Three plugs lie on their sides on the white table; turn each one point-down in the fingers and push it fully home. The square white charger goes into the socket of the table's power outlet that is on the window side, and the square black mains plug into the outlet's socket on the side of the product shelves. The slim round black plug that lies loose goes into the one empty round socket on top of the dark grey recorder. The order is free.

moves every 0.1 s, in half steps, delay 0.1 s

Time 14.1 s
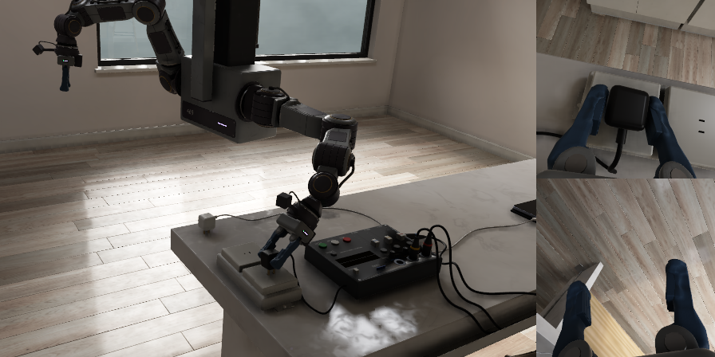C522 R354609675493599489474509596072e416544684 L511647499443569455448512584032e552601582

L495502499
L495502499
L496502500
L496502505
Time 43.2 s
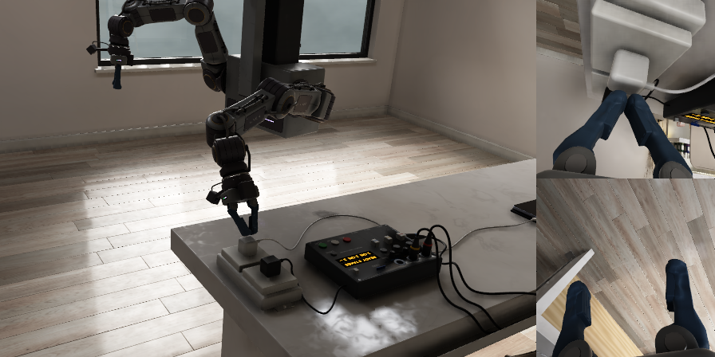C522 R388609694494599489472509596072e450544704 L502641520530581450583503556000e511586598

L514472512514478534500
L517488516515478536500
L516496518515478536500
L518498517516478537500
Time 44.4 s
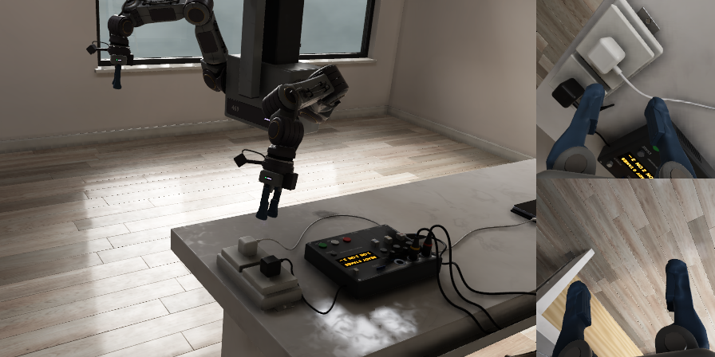C522 R388609694494599489472509596072e450544704 L510635528483596478541527587040e543575593

L518496517515478536500
L518496517515478536500
L517496516515478536500
L517496516516478537500
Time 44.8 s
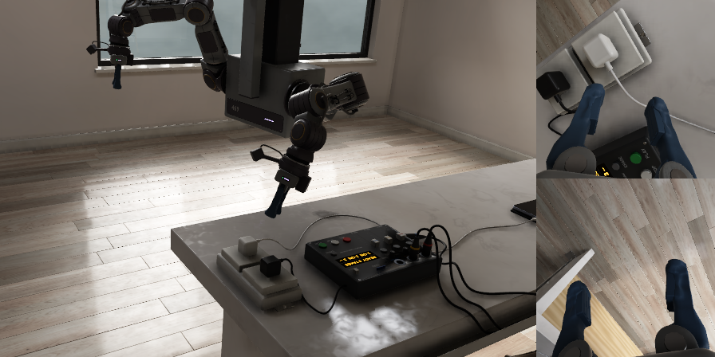C522 R388609694494599489472509596072e450544704 L513635531464592483522526594040e556577593

L517494516516480537500
L517494516514480538500
L518496515515478536500
L517496516515478536500
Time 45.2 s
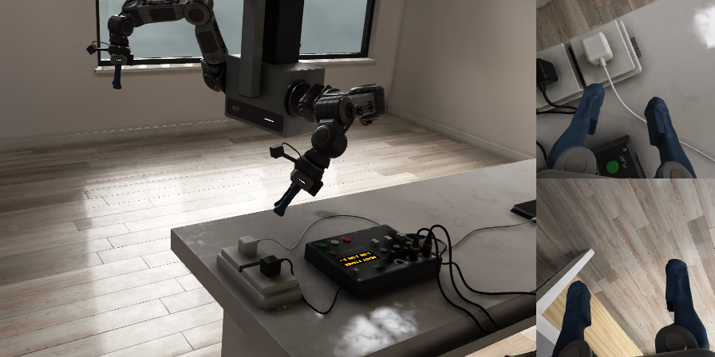C522 R388609694494599489472509596072e450544704 L516634534445582485503520598040e569583595

L518494515516478537500
L518494515514478538500
L518494515513478537500
L521496515514480534500
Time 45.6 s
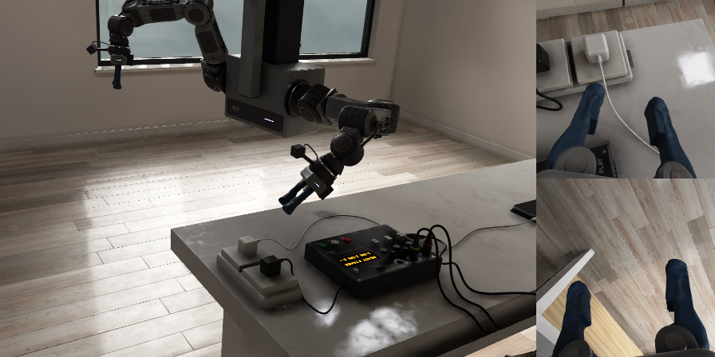C522 R388609694494599489472509596072e450544704 L520633537430569483485509598040e580593599

L541498522512484528500
L566504528508488521500
L592510535505494511500e538554543
L610514538e538528540
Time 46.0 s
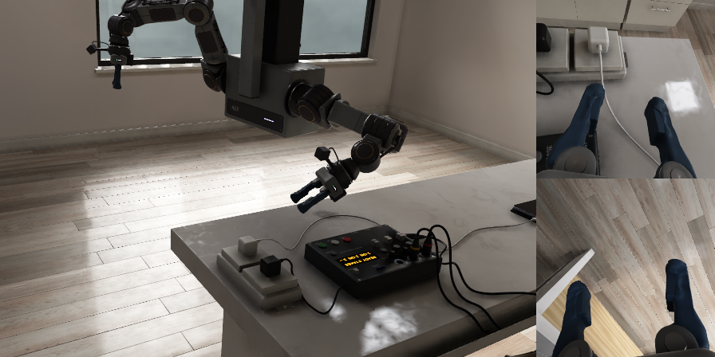C522 R388609694494599489472509596072e450544704 L526632540422559480475500597040e588606604

L621516541e540506543
L624516542e539492544
L622516543e538474547
L622514543e537456541
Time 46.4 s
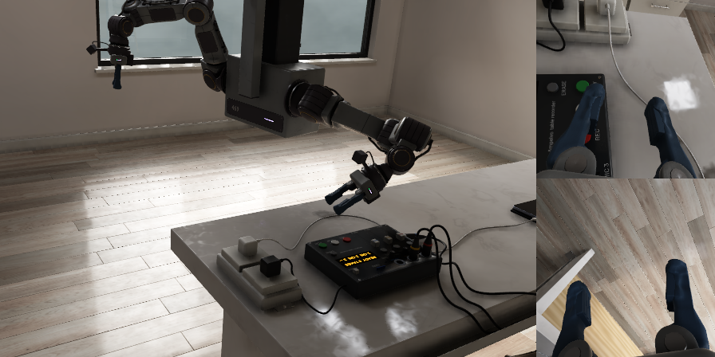C522 R388609694494599489472509596072e450544704 L550635548421557479474499597040e595610613

L621514541e525446534
L621514541e515434524
L621516541e502426511
L620514539e495422499
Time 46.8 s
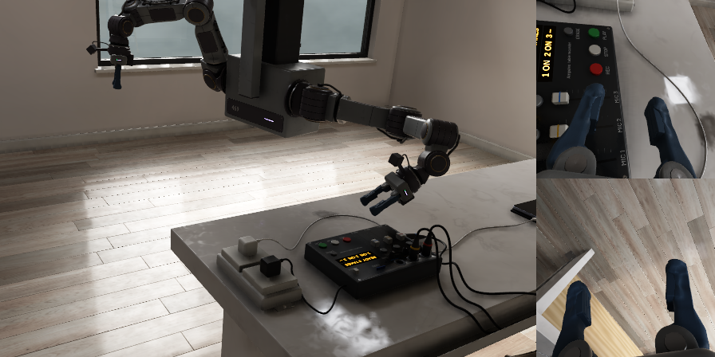C522 R388609694494599489472509596072e450544704 L573638556421557479474499597040e601602620

L622514538e488434491
L621514541e482460483
L611514540
L595512536
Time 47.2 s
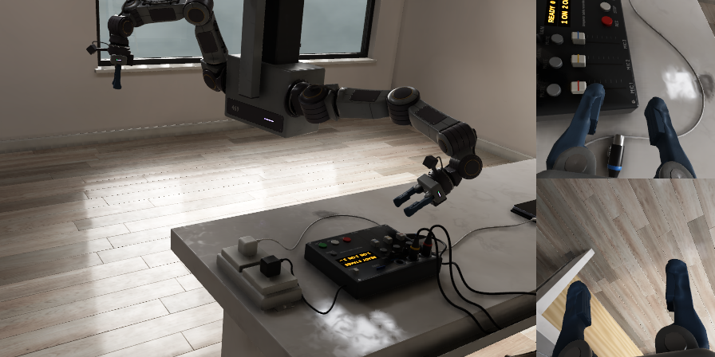C522 R388609694494599489472509596072e450544704 L595640563421557479474499597040e599590619

L573510528
L552508520
L531506512
hold
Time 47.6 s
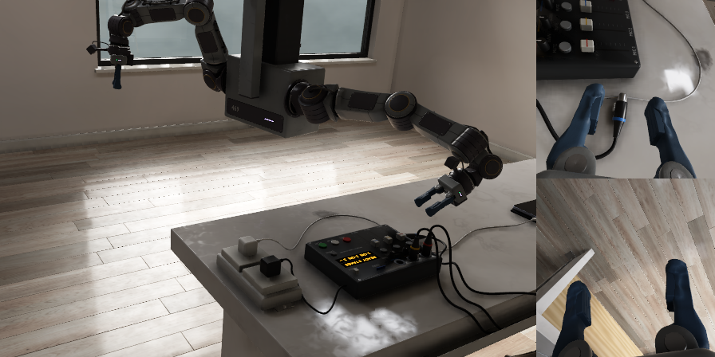C522 R388609694494599489472509596072e450544704 L608641568421557479474499597040e598593617

hold
hold
L494520501
L486540504
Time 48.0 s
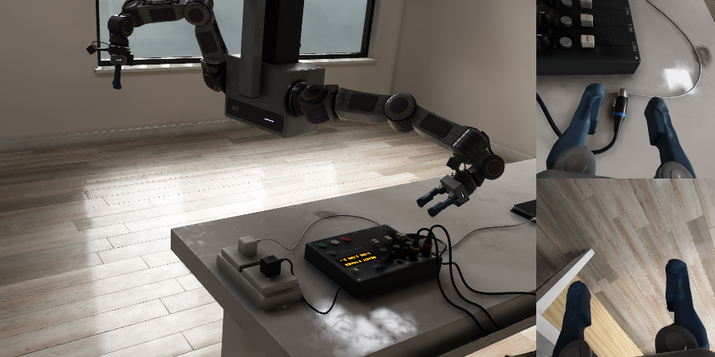C522 R388609694494599489472509596072e450544704 L608642568421558479474499597040e598594616

L477560505
L475572506
L479572504
L482566501
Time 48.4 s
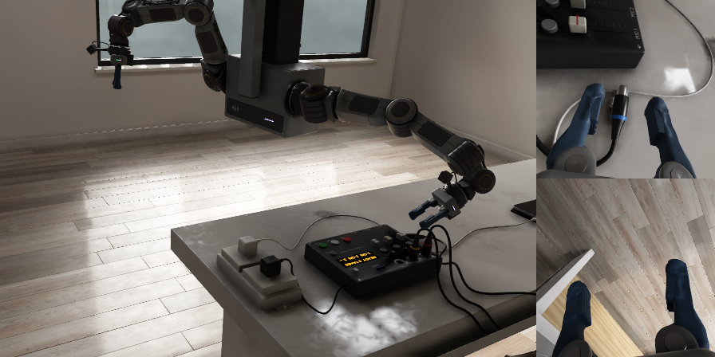C522 R388609694494599489472509596072e450544704 L605651569421557479474499597040e599597617

L488552500499498498500
L492540498
L497522499
hold
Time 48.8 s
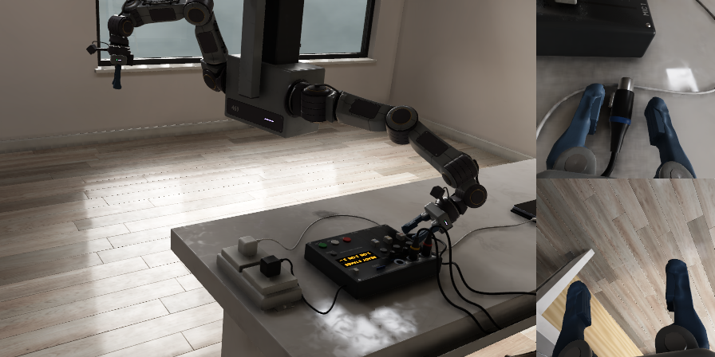C522 R388609694494599489472509596072e450544704 L602662569421557479474500596040e600603619

L502502499
L502500499500500500460
L500500500
hold
